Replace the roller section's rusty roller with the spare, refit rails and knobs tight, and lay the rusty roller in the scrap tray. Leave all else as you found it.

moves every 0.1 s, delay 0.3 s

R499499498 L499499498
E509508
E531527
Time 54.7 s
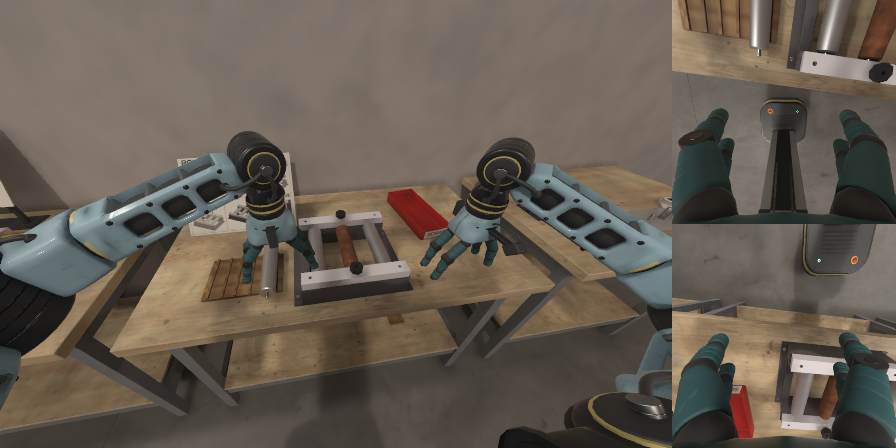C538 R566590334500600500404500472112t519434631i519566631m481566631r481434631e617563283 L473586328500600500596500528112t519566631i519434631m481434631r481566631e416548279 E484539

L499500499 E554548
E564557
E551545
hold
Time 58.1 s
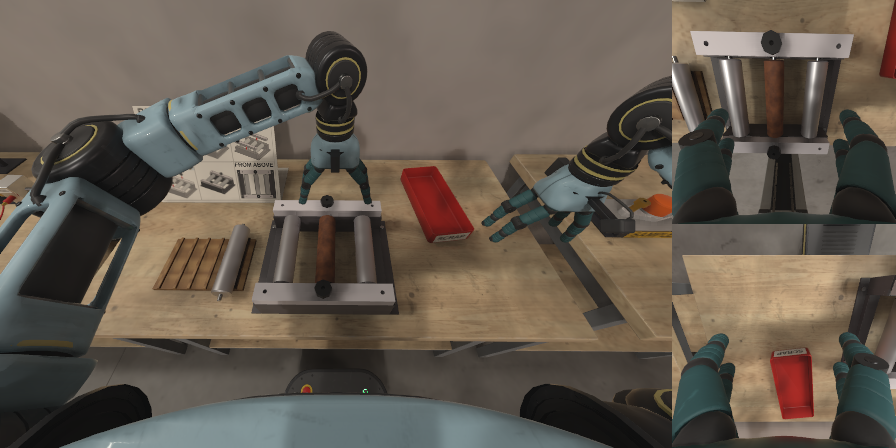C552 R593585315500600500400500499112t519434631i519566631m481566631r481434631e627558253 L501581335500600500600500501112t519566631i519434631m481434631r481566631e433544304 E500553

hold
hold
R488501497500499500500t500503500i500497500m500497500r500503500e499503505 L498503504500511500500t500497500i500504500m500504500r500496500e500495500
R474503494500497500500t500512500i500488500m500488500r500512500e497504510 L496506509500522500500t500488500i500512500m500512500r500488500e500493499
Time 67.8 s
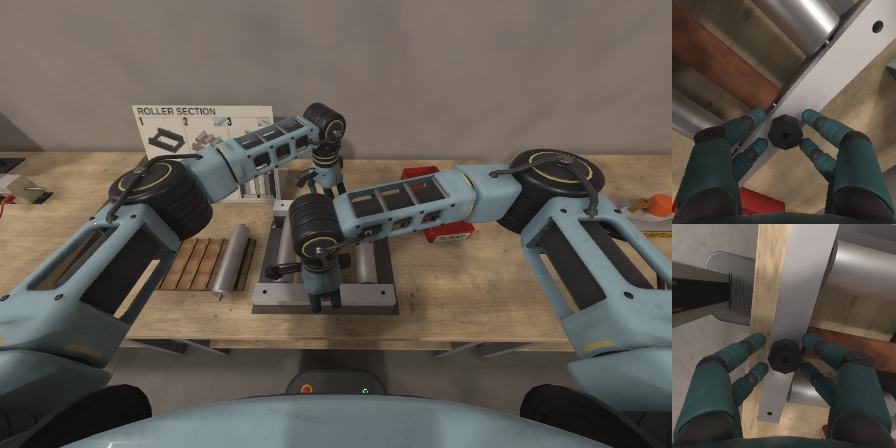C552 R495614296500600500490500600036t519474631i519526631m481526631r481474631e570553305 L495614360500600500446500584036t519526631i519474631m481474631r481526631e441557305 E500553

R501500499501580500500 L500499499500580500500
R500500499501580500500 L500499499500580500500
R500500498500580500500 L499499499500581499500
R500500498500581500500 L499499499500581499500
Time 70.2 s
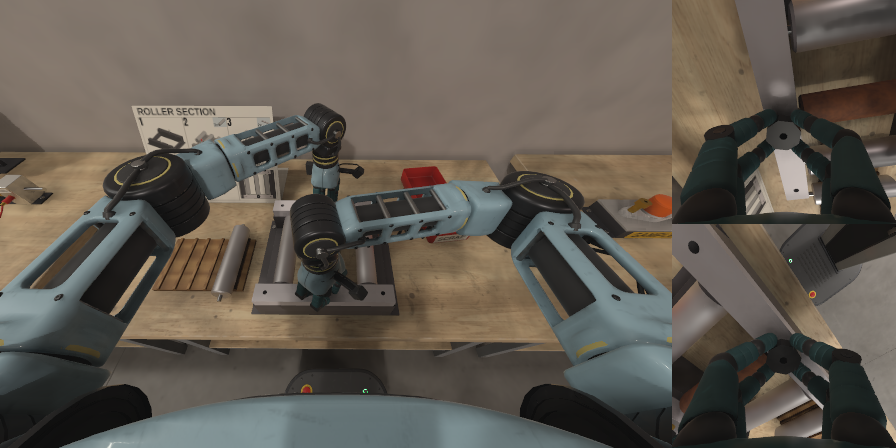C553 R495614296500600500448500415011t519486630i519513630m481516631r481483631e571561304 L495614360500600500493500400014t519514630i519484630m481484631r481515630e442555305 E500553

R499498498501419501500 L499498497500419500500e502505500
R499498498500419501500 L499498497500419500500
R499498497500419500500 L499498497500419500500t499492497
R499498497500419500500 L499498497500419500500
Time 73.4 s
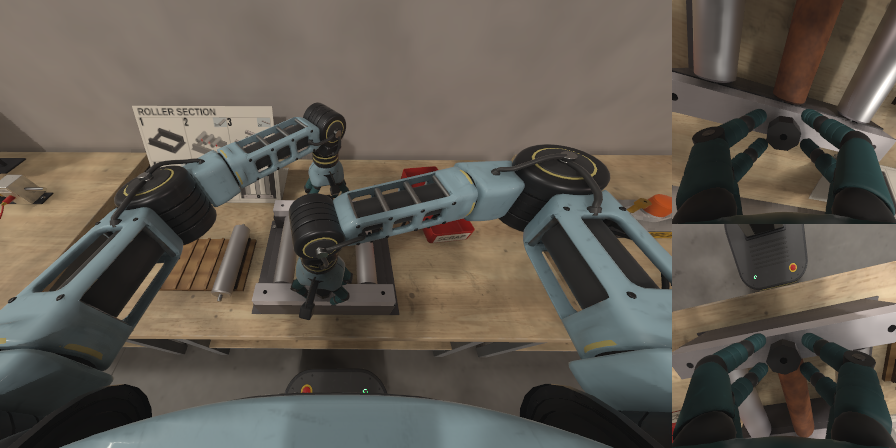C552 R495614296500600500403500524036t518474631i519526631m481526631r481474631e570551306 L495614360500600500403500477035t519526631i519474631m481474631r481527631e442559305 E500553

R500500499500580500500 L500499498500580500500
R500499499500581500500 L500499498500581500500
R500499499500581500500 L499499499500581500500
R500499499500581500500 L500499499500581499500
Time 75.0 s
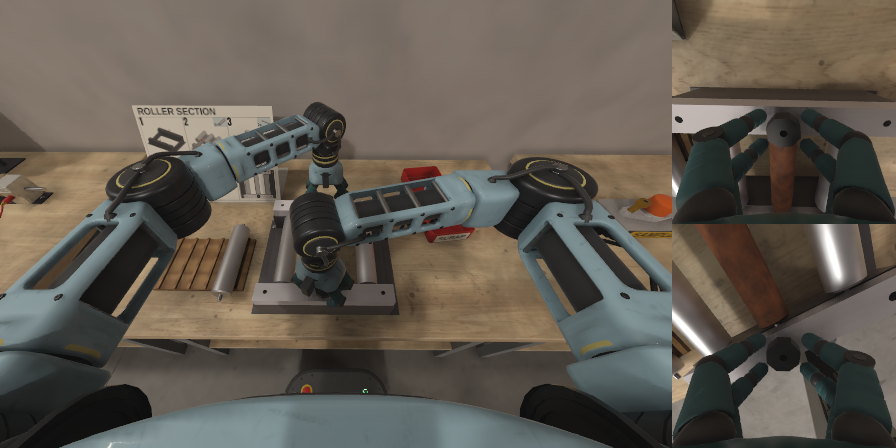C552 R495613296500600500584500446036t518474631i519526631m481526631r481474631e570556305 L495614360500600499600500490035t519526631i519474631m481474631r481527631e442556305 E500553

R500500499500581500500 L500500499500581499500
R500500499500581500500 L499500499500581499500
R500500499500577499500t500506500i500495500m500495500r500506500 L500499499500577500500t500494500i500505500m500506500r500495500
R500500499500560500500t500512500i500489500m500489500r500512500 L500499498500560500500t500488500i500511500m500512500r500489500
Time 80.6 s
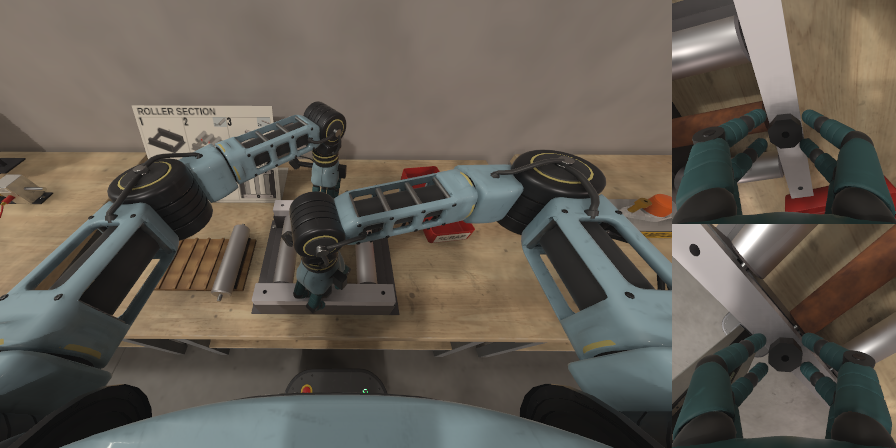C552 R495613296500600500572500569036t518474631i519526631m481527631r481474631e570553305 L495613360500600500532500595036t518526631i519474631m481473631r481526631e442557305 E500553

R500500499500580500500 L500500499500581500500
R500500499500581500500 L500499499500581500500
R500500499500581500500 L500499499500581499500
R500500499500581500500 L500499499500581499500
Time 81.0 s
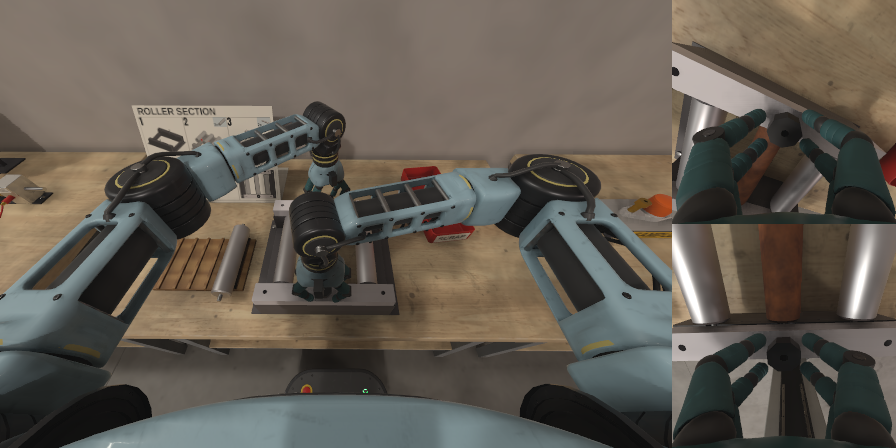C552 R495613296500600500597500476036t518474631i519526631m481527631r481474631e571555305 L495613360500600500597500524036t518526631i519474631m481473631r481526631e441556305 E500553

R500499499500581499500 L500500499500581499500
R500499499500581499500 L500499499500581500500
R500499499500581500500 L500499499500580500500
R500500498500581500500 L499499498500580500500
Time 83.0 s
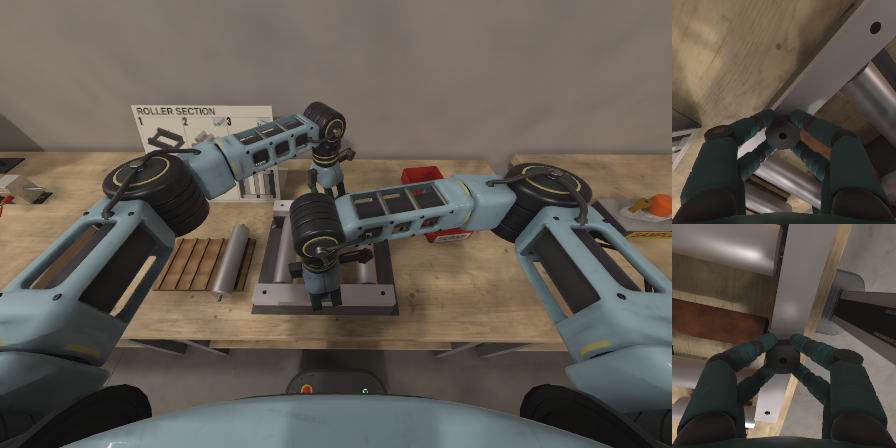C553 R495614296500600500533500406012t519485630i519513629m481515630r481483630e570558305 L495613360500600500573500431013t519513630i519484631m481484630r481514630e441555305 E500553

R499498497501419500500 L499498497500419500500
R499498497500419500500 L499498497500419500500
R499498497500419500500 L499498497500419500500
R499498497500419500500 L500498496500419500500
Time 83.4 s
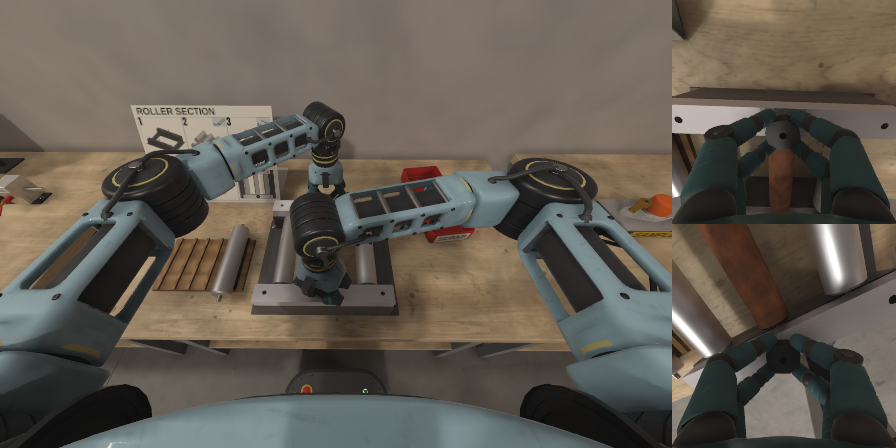C553 R495613296500600500594500466012t519485630i519514629m481515630r481484630e570556304 L495613360500600500599500514013t519514630i519484631m481484630r481514630e441555304 E500553

R500498497500419500500 L500498496500419500500
R500498497500418500500 L500498496499419500500e504506499
R500498497500418500500 L500498496499419500500
R500498497500419500500 L500498496499419500500
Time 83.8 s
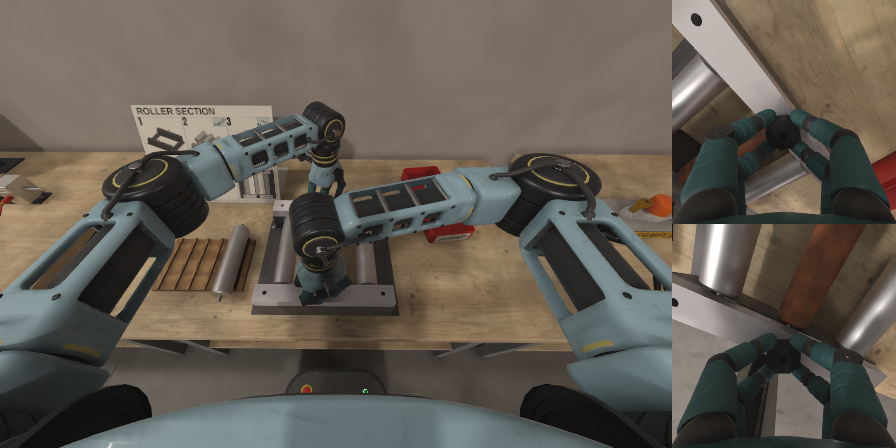C553 R495613296500600500585500553012t519485630i519514629m481515630r481484630e570554305 L495613360500600500551499586013t519514630i519484631m481484630r481514631e441556304 E500553

R500498497500419500500 L500498496500419501500
R500498497500419500500 L500498496500419501500
R500498497500419500500 L500498497500420500500
R501498497500419500500 L500498497500420500500
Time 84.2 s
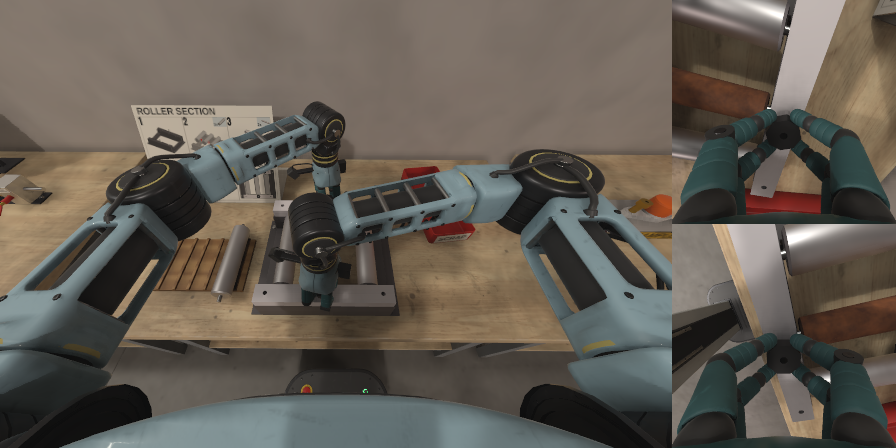C553 R495614295500600500511500599012t519486630i519514629m481516630r481484630e570553305 L495613360500600500464500593013t519514630i519485631m481485630r481515631e441557304 E500553

R501498497500422500500t499507497r500515494 L500498497500422500500t499492497i500513495m500513495r500486494
R500498498500438500500t499503498i500493497m500490496r500509496 L500498497500437500500t500497499i500505498m500504498r500495498
R500498498500457500500t499495500i500504500m500501499r500498499 L500498497500456500500t500501500i500499500m500499500r500501500
R500498498500476500500t499489502i500511502m500509501r500491501 L501498497500476500500t500503500i500497500m500497500r500503500
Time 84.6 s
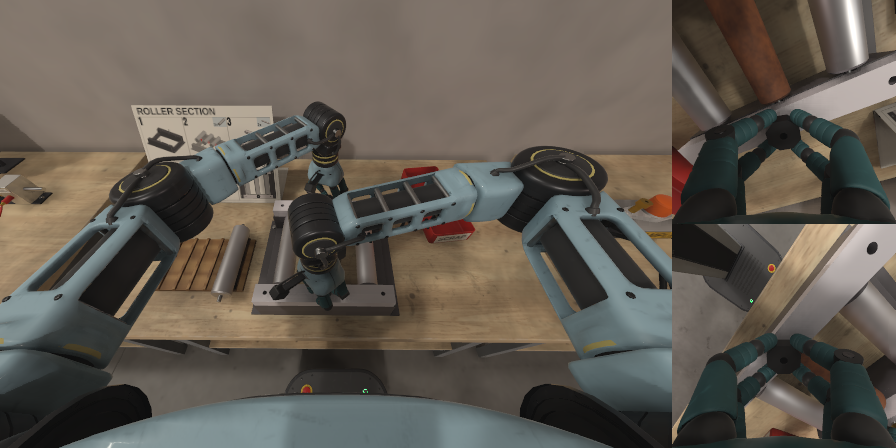C553 R495613295500600500429500571012t519486630i519514629m481516630r481484630e570552305 L495613360500600500405500531013t519514630i519485631m481484630r481515631e441558304 E500553

Rt500489502i500512502m500510501r500491501 Lt500505500i500496500m500496500r500505500
Rm500510501r500491501 Lt500511500i500491500m500491500r500510500
Rt500498500m500505500r500496500 L500500498t500509501m500490500r500511500
Ri500501500m500501500r500499500 Li500495500m500493500r500508500
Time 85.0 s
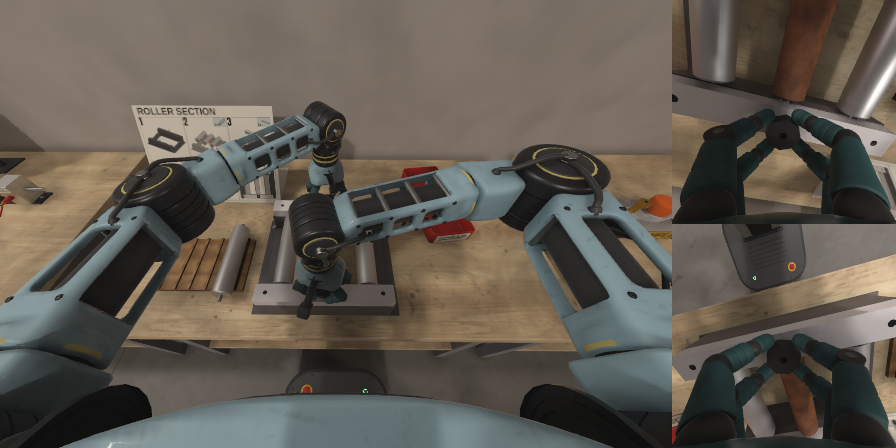C553 R495613296500600500402500521021t518481630i519518630m481518630r481481630e570551305 L495613360499600500404499473017t519516630i519482631m481482631r481517631e442559304 E500553

Lm500499500r500502500
Lr500499500
R500500499500504500500 L500499499500504500500
R500500499500524500500 L500499498500524499500
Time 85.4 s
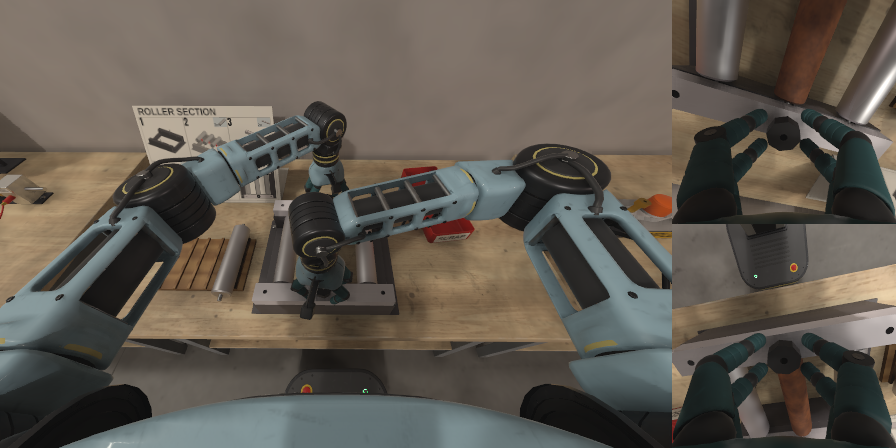C552 R495613296500600500402500517036t519474631i519526631m481527631r481473631e570551306 L495613360500600500405499470035t519526631i519475631m481472631r481527631e442559305 E500553

R500500499500547500500 L500499499500547499500
R500500499500566500500e500499500 L499499499500566500500
R500499499500574500500 L499499499500574500500
R501499499500577500500 L500499499500577500500
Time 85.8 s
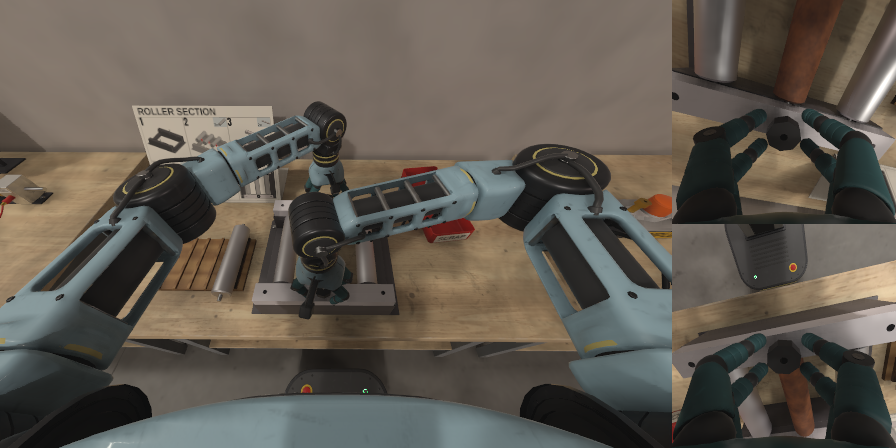C552 R495613296500600500405500530036t518474631i519526631m481526631r481474631e570552306 L495613360500600500402500483036t519526631i519474631m481473631r481526631e442559305 E500553

R501499499500578500500 L500499498500578500500
R500500499500578500500 L500499498500579500500
R500500499500579500500 L500499498500579500500
R500500499500579500500 L500499499500578500500
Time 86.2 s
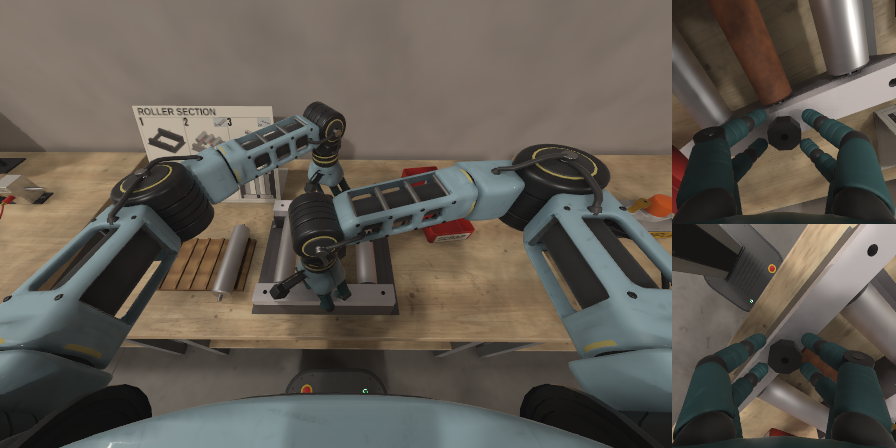C552 R495613296500600500446500584036t518474631i519526631m481526631r481474631e570551306 L495613360500600500413500550036t519526631i519474631m481474631r481526631e442558305 E500553

R500499499500579500500 L500499499500578500500
R500499498500578500500 L500499499500578499500
R500499498500578500500 L500499499500579499500
R500500499500578500500 L500499499500579499500
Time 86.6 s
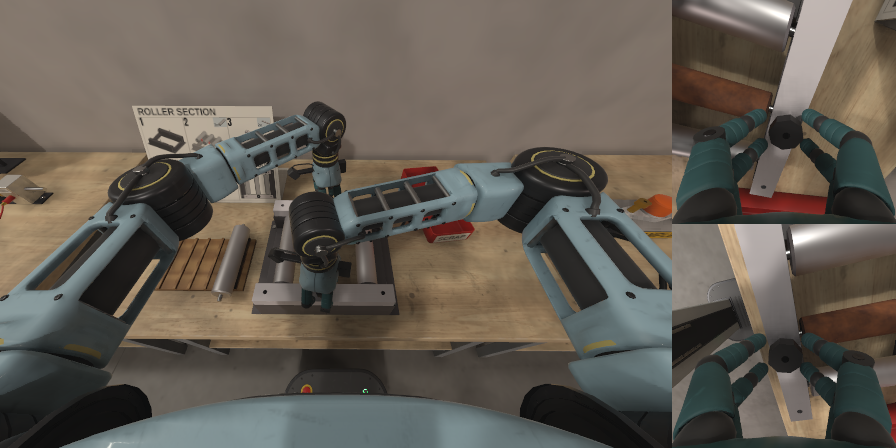C552 R495613296500600500530500595036t518474631i519526631m481526631r481474631e570553305 L495613360500600500483500598036t519526631i519474631m481474631r481526631e442557305 E500553

R500500499500578499500 L500499499500578500500
R500500499500578499500 L500500499501578500500
R500500499500578499500 L500500498501578500500
R500500499500579500500 L499500498500579499500
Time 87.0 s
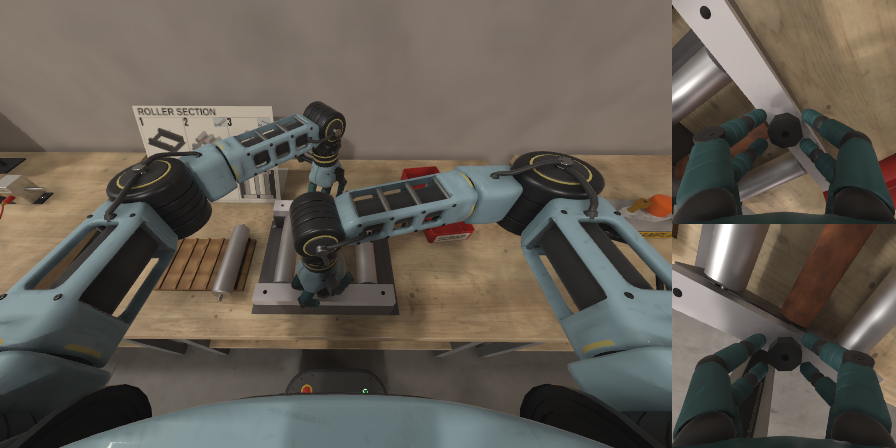C552 R495613296500600499596501529036t518474631i519526631m481526631r481474631e571554305 L495613360500600499572500569036t519526631i519474631m481474631r481526631e442556305 E500553

R500499499500579500500 L499499498500579500500
R500499499500579500500 L500499499500578500500
R500500499500578499500 L500499499500578500500
R500500499500578499500 L500499499500578500500
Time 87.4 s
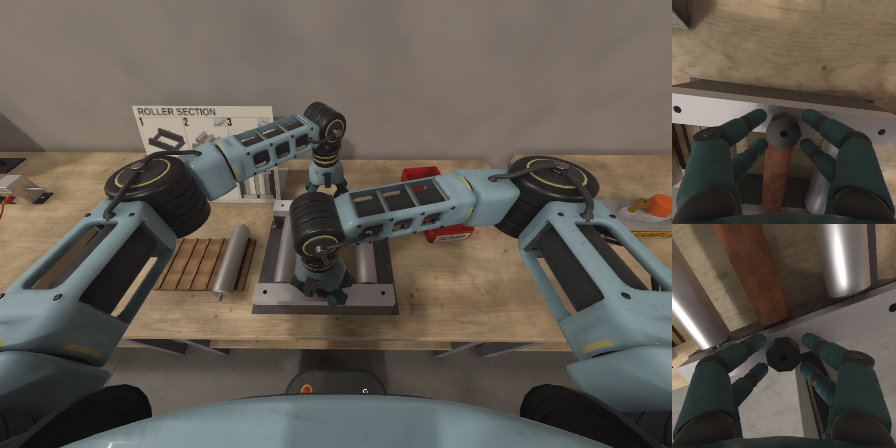C552 R495613296500600500584500445036t518474631i519526631m481526631r481474631e571556305 L495613360500600500599500489036t519526631i519474631m481474631r481526631e441556305 E500553

R500500499500575499500t500506500i500494500m500494500r500505500 L500499499500575500500t500493500i500506500m500505500r500494500
R500499499500558500500t500512500i500488500m500488500r500511500 L500499499500559500500t500487500i500512500m500511500r500488500
R500500498500539500500t500512500i500488500m500488500r500511500 L500499498500539500500t500488500i500512500m500511500r500488500
R500500499500522500500t500505500i500495500m500495500r500510500 L500499498500522500500t500494500i500505500m500510500r500495500
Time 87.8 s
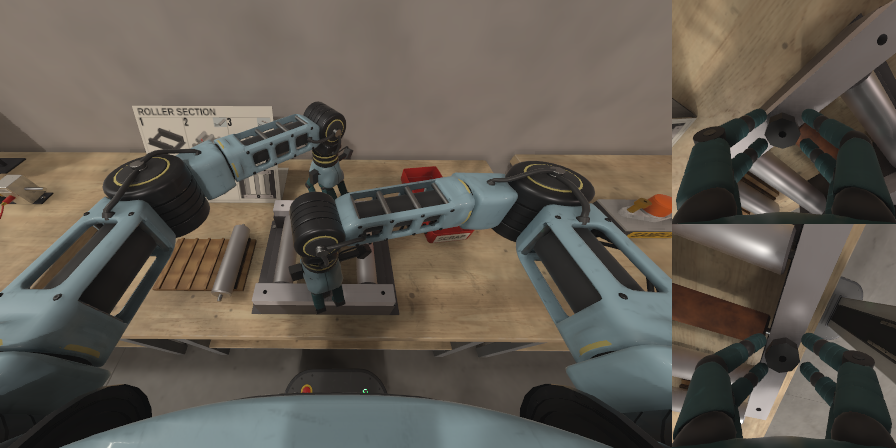C552 R495613296500600500523500403036t518474631i519526631m481526631r481474631e570557305 L495613360500600500565500424036t519526631i519474631m481474631r481526631e441555305 E500553

R500500498500509500500t500502499i500497500r500500501 L500500498500509500500t500499499i500499499m500499500r500495500
R500500498500485500500t500506497i500492497m500492497r500506497 L500500498500483500500t499494498i500509497m500506498r500493498
R500500498500460500500t500511496i500485494m500484494r500513494 L500500498500458500500t499490496i500517494m500513495r500486495
R500500498500441500500t500515494i500481491m500481491r500520491 L500499499500438500500t500489496i500518494m500516494r500487494
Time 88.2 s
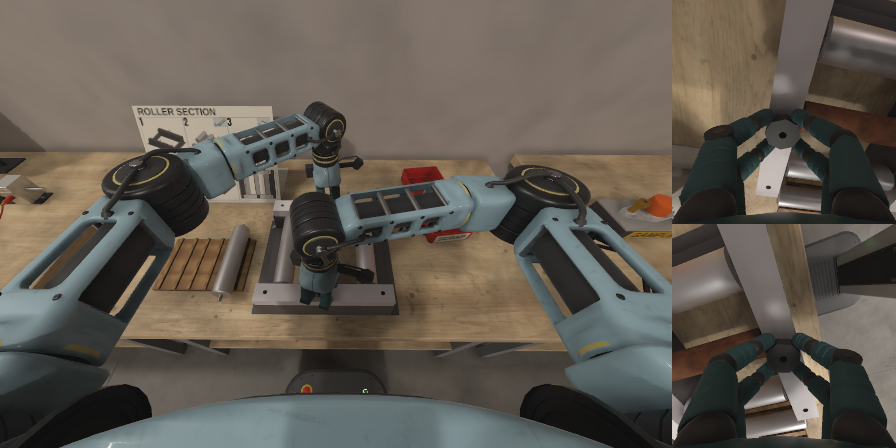C553 R495613296500600500469500405017t518483632i519516632m481517631r481483631e571559305 L495613360500600500517500401017t519515632i519482632m481483631r481517631e441555305 E500553

R500499498500432500500m500483492r500519492 L499499498500429500500
R500499498500429500500 L499499498500426500500t500489495i500518493m500516493r500486493
R500499498500428500500 L499499498500425500500t499488495i500519492m500518493r500484493
R499499498501428500500t499512495 L499499498500425500500i500520491m500518492r500483492
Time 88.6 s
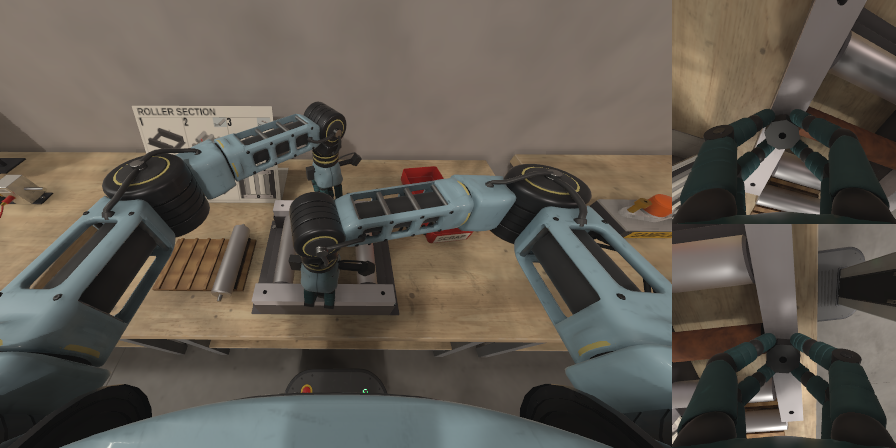C553 R495613296500600500499500400013t519485631i519514631m481514630r481484630e570558305 L495613360500600500547500412014t519514631i519483631m481483631r481514631e441555305 E500553

R499499498501428500500 L499498497500425500500
R499499498500428500500 L499498497500425500500i500520492
R499499498500428500500 L499498497500424500500
R499499498500428501500 L499498497500424500500
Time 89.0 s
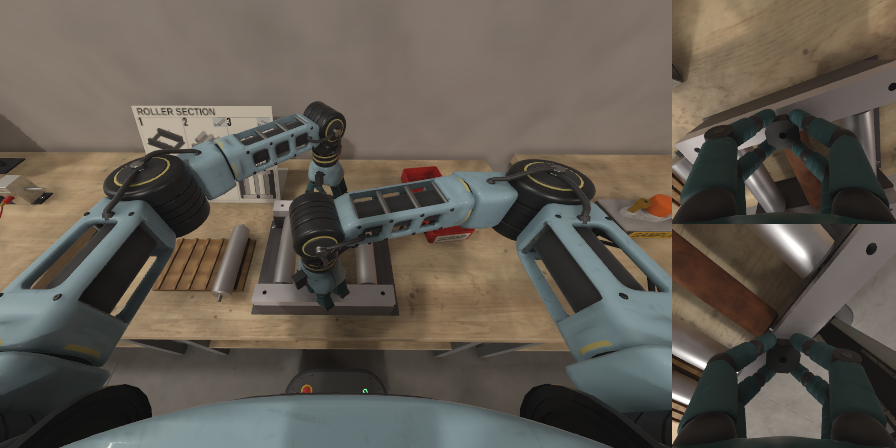C553 R495613296500600500571500429013t519485630i519514630m481514630r481484630e570556305 L495613360500600500597500475013t519513631i519484631m481484630r481514630e441555305 E500553

R499499497500429501500 L499499497500425501500
R500499497500429500500 L499499496500425501500e504505500
R500499497500428500500 L500498496500425500500e503506500
R500499497500428500500 L500498496500425500500
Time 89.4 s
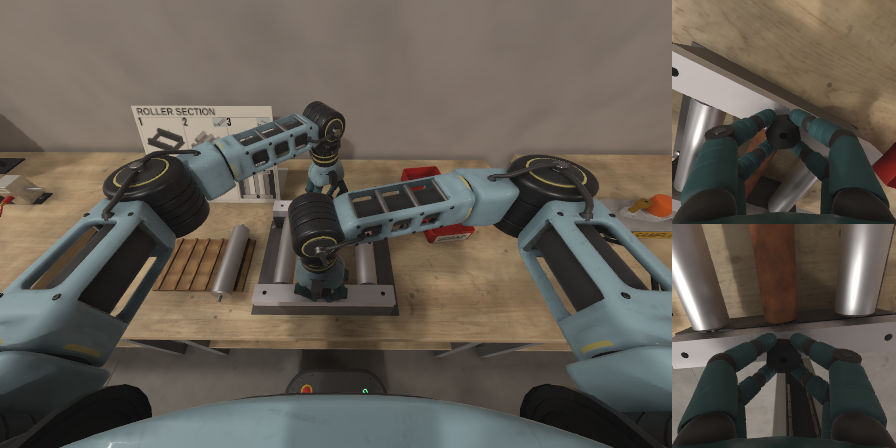C553 R495613296500600500600500501013t519485630i519514630m481514630r481484630e570555305 L495613360500600500584500555013t519513631i519484631m481485630r481514631e441556304 E500553

R500499497500428500500 L500498496500425500500
R500498497500428501500 L500498496500425500500
R500499497500428501500 L500498496500425500500
R500499497500428500500 L500498496500425500500
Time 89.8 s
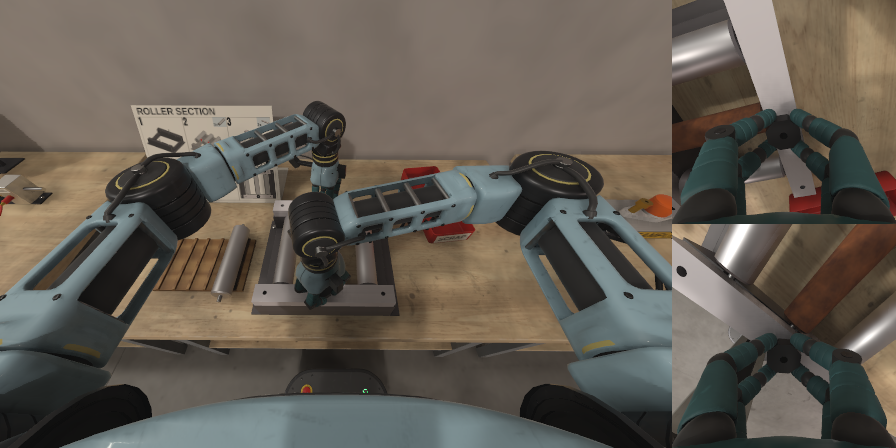C553 R495613296500600500562500578013t519485630i519514630m481515630r481485630e570553305 L495613360500600500505500600013t519514631i519485631m481485630r481515631e441557304 E500553

R500499497500429500500 L500498496500425500500
R500499497500429500500 L500498497500425500500
R500498497500428500500 L500498497500425500500
R500496497500428500500 L500496497500425500500
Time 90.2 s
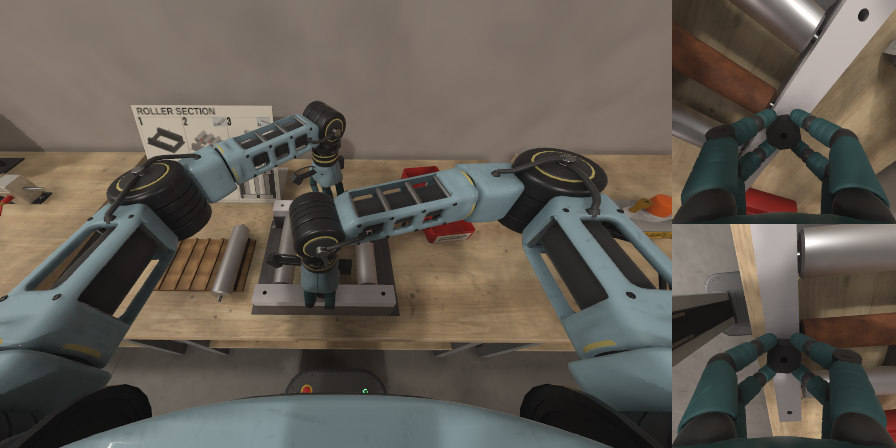C553 R495613296500600500497500600013t519485630i519514630m481515630r481485630e570552305 L495613360500600500437500578013t519514631i519485631m481485630r481515631e441557304 E500553

R500494498500432500500 L500495497500428500500
R500495498500450500500 L500495497500448500500
L500496497500470500500
hold
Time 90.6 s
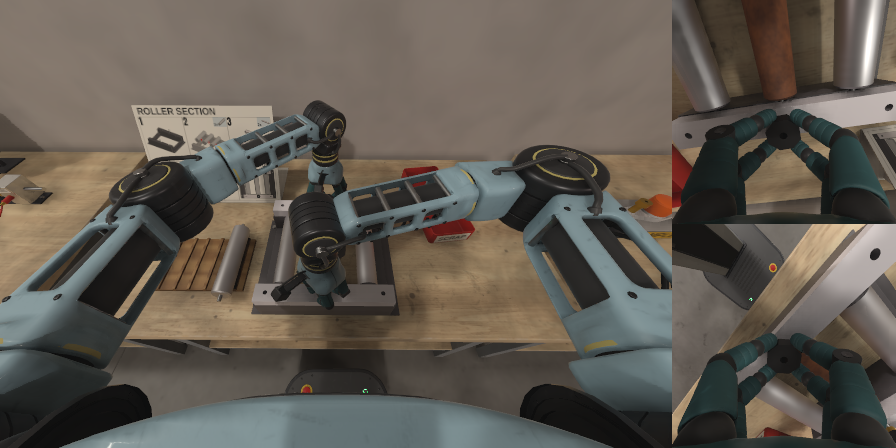C553 R495613296500600500420500560013t519486630i519514630m481515630r481485630e570551305 L495613360500600500400500496013t519514631i519484631m481485630r481514630e441558304 E500553

hold
Rt499511496i501482492m501482492r501517492
hold
R500492498500504500500 L500492498500502499500
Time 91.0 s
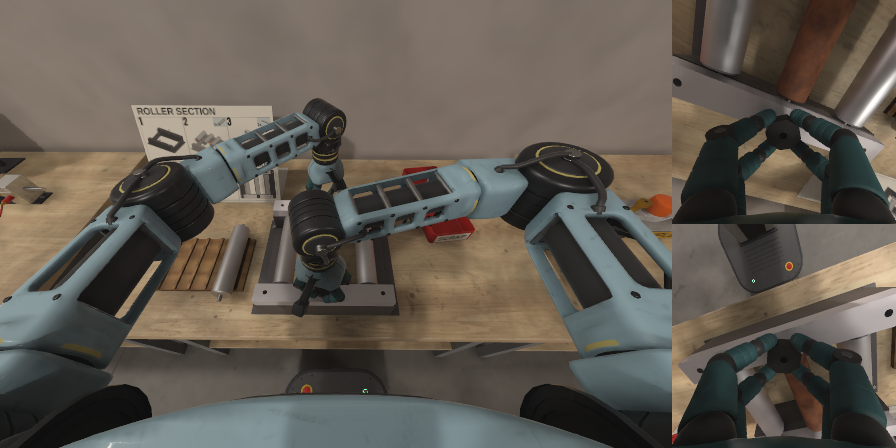C553 R495612296500600500405500531013t519485630i519514630m481515630r481485630e570551305 L495612360499600500408499461013t519514631i519484631m481485630r481514630e441558304 E500553

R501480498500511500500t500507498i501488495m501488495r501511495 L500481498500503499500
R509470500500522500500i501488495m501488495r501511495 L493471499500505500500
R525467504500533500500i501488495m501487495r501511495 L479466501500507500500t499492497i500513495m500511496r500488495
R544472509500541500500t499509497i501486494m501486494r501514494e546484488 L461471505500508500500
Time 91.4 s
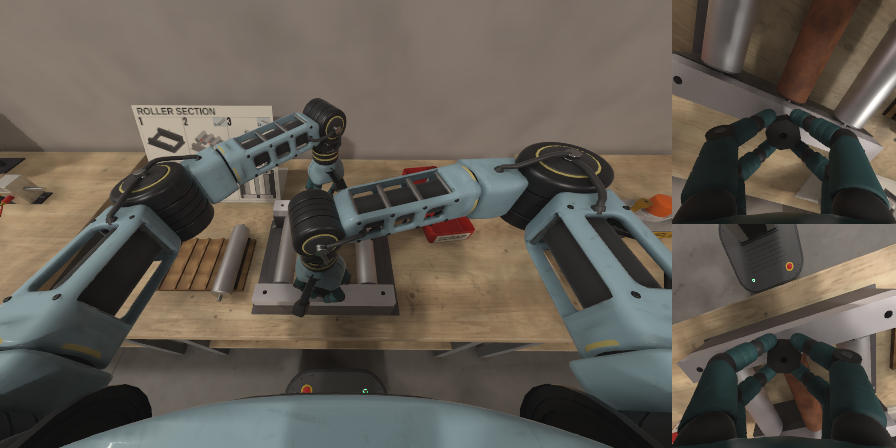C553 R495611296500600500405500531013t519485630i519514630m481515630r481485630e570550305 L495611360500600500408500461013t519514631i519484631m481485630r481514630e441558304 E500553

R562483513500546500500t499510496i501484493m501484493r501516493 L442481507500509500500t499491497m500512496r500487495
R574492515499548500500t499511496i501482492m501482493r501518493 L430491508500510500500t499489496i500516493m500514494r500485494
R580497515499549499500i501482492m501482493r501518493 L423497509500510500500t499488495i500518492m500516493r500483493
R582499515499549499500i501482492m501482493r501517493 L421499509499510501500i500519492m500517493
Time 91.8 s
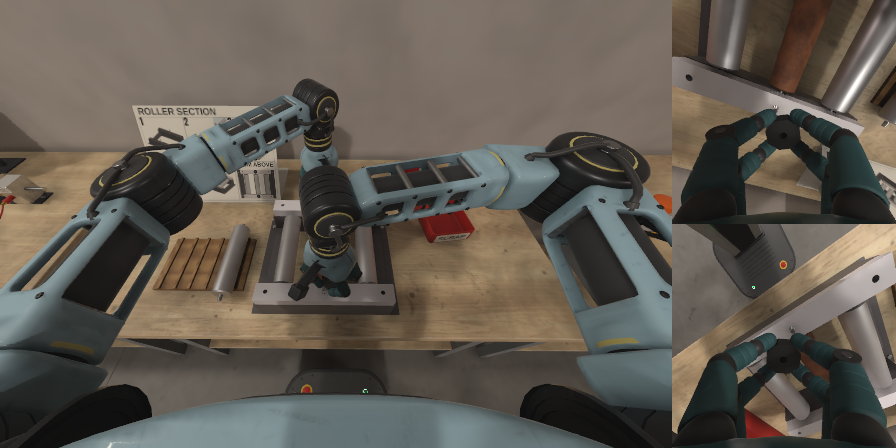C552 R501602297500600500419499558013t519485631i519514630m481515630r481484630e577546304 L490602361500600500406500467013t519513631i519484631m481485630r481514630e437554305 E500553

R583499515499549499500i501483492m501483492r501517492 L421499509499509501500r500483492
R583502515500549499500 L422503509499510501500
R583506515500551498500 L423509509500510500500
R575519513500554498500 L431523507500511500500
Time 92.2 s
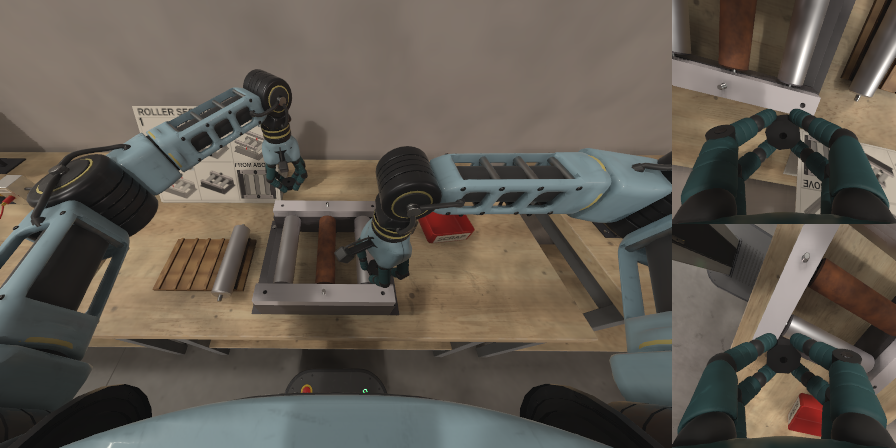C552 R525600303499600500459499591013t519485631i519514630m481515630r481484630e601546293 L466600364501600500403501477012t519513631i519484631m481485630r481514630e421554302 E500553

R563537511499558499500 L445542506500511500500
R545557508499556499500 L463559504500511501500
R527571504500549499500e505516488 L480571502501509501500
R513575501500536499500 L491572500501506501500
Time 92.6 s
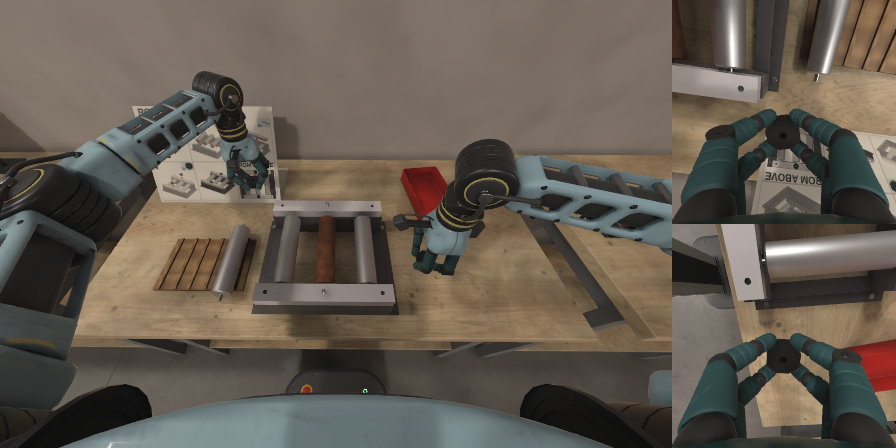C552 R551602308499600500514500599013t519485631i519514630m481514630r481485630e619548274 L442603367501600500401501488012t519513631i519484631m481485630r481514630e410554297 E500553

R506571499501521499500 L497566498
R502558498 L500553498
R501543497 L501539498
R500528497 L501525498
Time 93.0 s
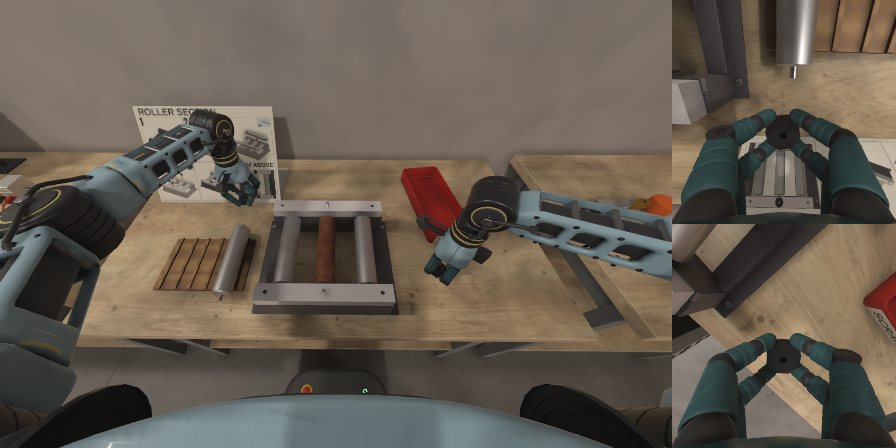C552 R562625311499600499567501574013t519485631i519514630m481514630r481484630e623555267 L432626368500600499400500499012t519513631i519484631m481485630r481514630e410564295 E500553

R500516498 L501514498
R500508499i501483493m501483493r501517493 Lt499490496i500516493m500514494r500486494
Rt499507498i501489496m501488496r501512496 L500502499t499492497i500513495m500512496r500489496
Ri501489496m501488496r501512496
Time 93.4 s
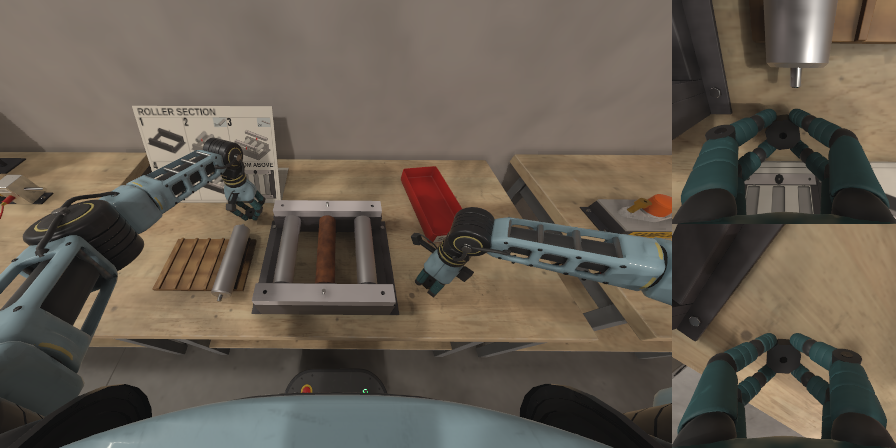C552 R562638310500600500571500571013t519485631i519514630m481514630r481484630e622558269 L432638368500600499400500500012t519513631i519484631m481485630r481514630e412568295 E500553

Ri501488495m501488495r501512495
Ri501488495m501488495r501512495 Lm500512495
Ri501488495m501488495r501512495
Rt500506498i501491497m501491497r501509497 Lt499494498i500510496m500509497r500491497
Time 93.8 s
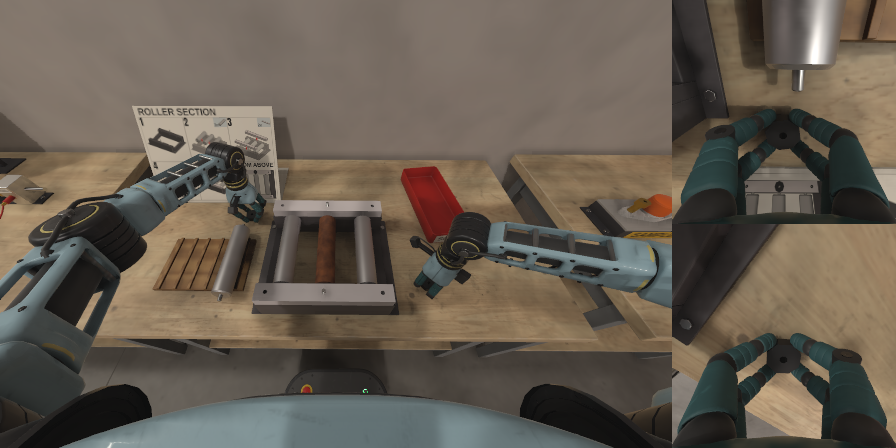C552 R562640311500600500571500571014t519484631i519514631m481515630r481484630e621558269 L432640368500600500400500500013t519513631i519484631m481484630r481514630e413569296 E500553

Rt500502499i500497499m500497499r500503499 Lt500498499i500503499m500503499r500497499
R500499499t500499500i500501500m500501500r500499500 L500499499t500501500i500499500m500499500r500501500
Rt500497500i500503500m500503500r500497500 Lt500503500i500497500m500497500r500503500
Rt500495500i500505500m500505500r500495500 Lt500505500i500495500m500495500r500505500
Rt500490500i500511500m500510500r500490500 Lt499512500i500489500m500488500r500511500
R499497499i500510500m500509500r500490500 L500497499t499512500m500489500r500511500
R499489499t500496500i500506500m500506500r500496500 L500489498t499507500i500495500m500495500r500506500
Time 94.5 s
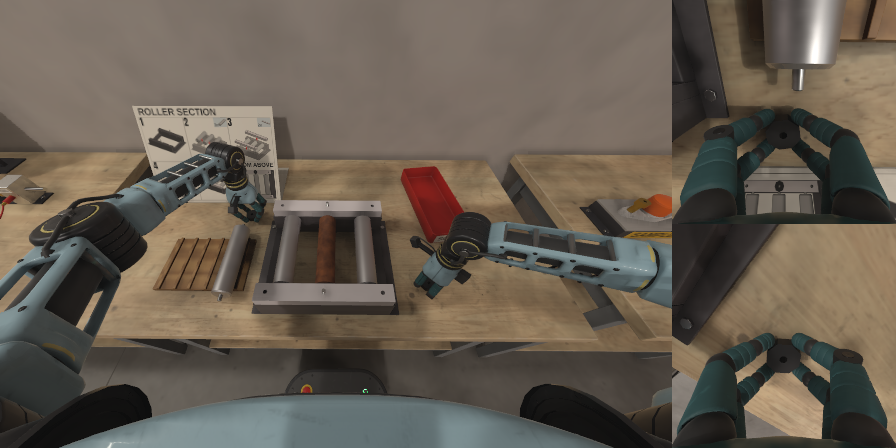C552 R563640310500600500571500571017t519483631i519516631m481517631r481482631e621558269 L432640368500600500400500500017t520515631i519482631m481483631r481516631e413569296 E500553

R500478499m500502500 L500479498500501500500t500501500
R500463499500497500500 L499466499500507500500i500501500m500502500
R500450499500493500500 L500455499500514500500
R499439499500488500500 L500443499500523500500
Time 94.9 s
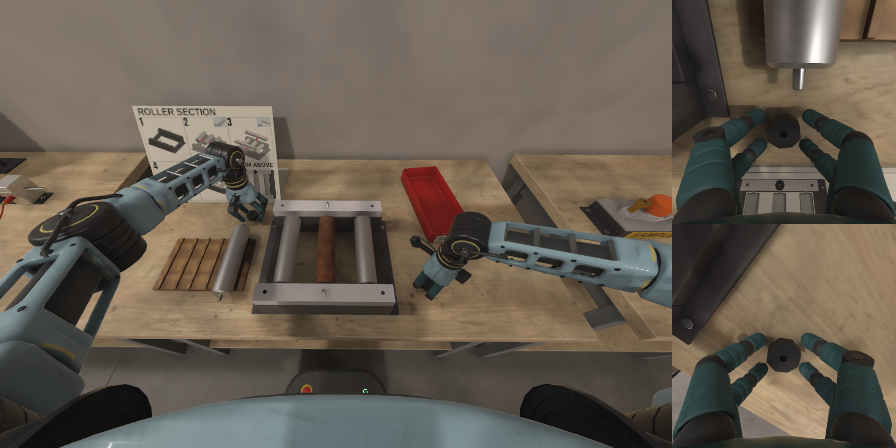C552 R562639310500600500571500571036t519474631i519526631m481526631r481473631e622558269 L432639368500600500400500500038t519527631i519473631m481472631r481526631e412568295 E500553

R496431498499484499500t500494500i500506500m500506500r500494500 L501435498500530500500t500506500i500494500m500494500r500506500
R486430495499480499500t500488500i500512500m500512500r500488500 L509432497499537500500t500512500i500488500m500488500r500512500
R472435492499478499500e490480519 L520434495499542500500
R454452487499478500500e481481535 L538448492499544500500
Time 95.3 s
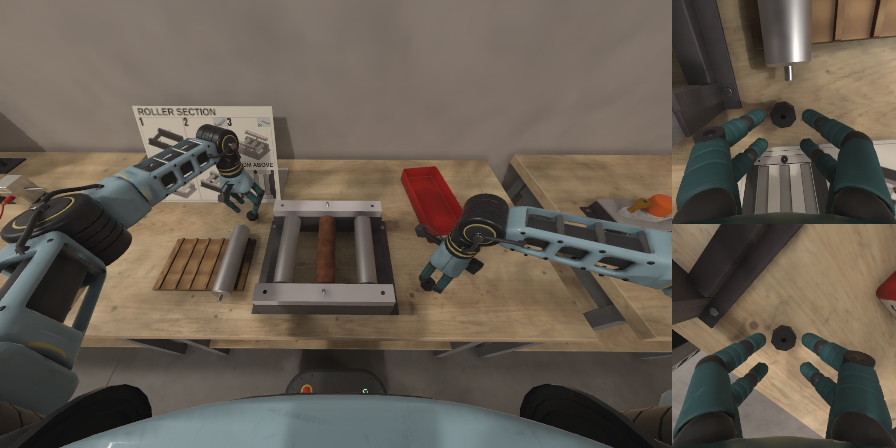C552 R562625310500600501566500575036t519474631i519526631m481526631r481474631e623554266 L432626368500600500401500512036t519526631i519473631m481474631r481526631e409563295 E500553

R439469484499479500500 L553463490499544500500
R430485481499480500500 L564479488499542500500
R425492480500481500500 L570489487500540500500
R424496479500481500500 L572495486500538499500
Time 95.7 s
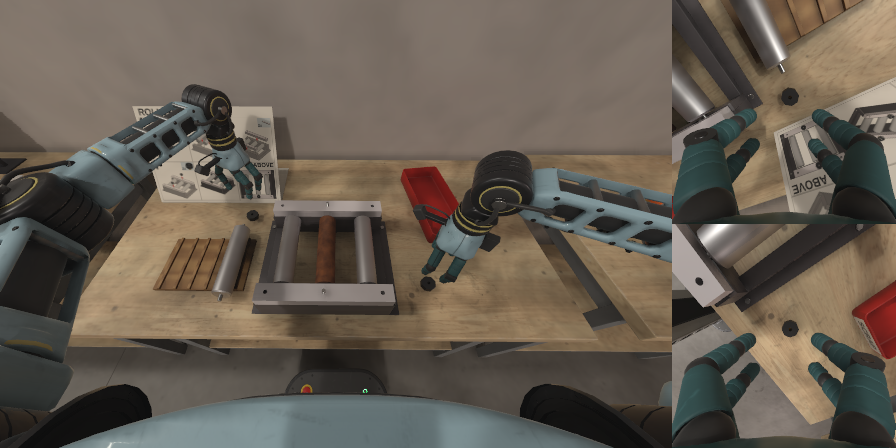C552 R555605309500600501548499588058t519463631i519537631m481537631r481463631e621549270 L438606367500600500415500553058t519537631i519463631m481463631r481537631e409555296 E500553

R423498478500481501500 L572498486500537499500
R426505478500481501500 L568505486500538499500
R432512480499481501500e437501536 L561513487500538500500
R450520485500483501500e453505524 L544520491500533500500
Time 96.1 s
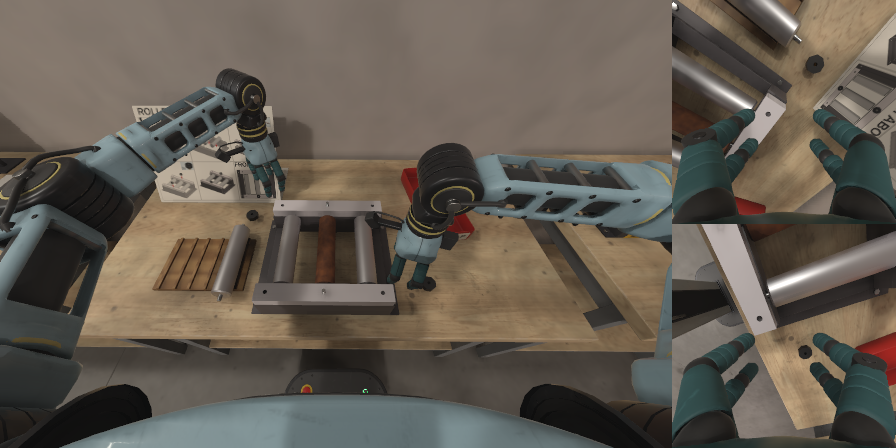C552 R533600303501600500528499596059t519462631i519538631m481538631r481462631e607545288 L459600364499600500447500585060t519538631i519462631m481462631r481538631e417553300 E500553

R470524490500487501500 L526523494500525499500
R485521494500491502500 L512519497500516499500
R494514497 L505513497
R498507498
